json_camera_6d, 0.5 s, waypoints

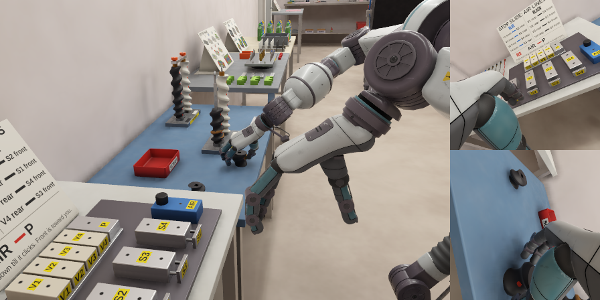R 53 30 1503, -14 60 79, -94 17 -30, 68, tips 21 14 153, 34 102 155, 9 102 154. L 120 101 595, 4 92 40, 100 -3 -2, 119, tips 22 14 152, 30 -130 154, 6 -130 154. Base. Camera 664, -4 -92 -40
{"right": {"position": [0.053, 0.030, 1.503], "rotation": [0.309, 0.785, -0.537, -0.940, 0.167, -0.296], "gripper": 0.068, "thumb": [0.021, 0.014, 0.153], "index": [0.034, 0.102, 0.155], "middle": [0.009, 0.102, 0.154]}, "left": {"position": [0.120, 0.101, 0.595], "rotation": [0.003, -0.397, 0.918, 0.999, -0.034, -0.018], "gripper": 0.119, "thumb": [0.022, 0.014, 0.152], "index": [0.030, -0.130, 0.154], "middle": [0.006, -0.130, 0.154]}, "base": [0.000, 0.000, 0.000]}

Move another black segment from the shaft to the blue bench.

{"right": {"position": [0.062, -0.001, 1.446], "rotation": [0.309, 0.785, -0.537, -0.940, 0.168, -0.296], "gripper": 0.068, "thumb": [0.021, 0.015, 0.153], "index": [0.034, 0.102, 0.155], "middle": [0.009, 0.102, 0.154]}, "left": {"position": [0.120, 0.101, 0.595], "rotation": [0.002, -0.401, 0.916, 0.999, -0.032, -0.017], "gripper": 0.119, "thumb": [0.022, 0.014, 0.152], "index": [0.030, -0.130, 0.154], "middle": [0.006, -0.130, 0.154]}, "base": [0.000, 0.000, 0.001]}
